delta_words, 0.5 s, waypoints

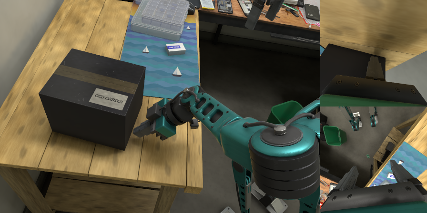R 365 433 729, 0 100 0, -78 0 -62, 94. L 14 639 421, -62 78 4, -7 0 -100, 0. Camera 680, 9 77 63, 99 -11 0

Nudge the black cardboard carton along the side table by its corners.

L right 44 down 1 away 120 ccw 14 tipleft 4 open 34
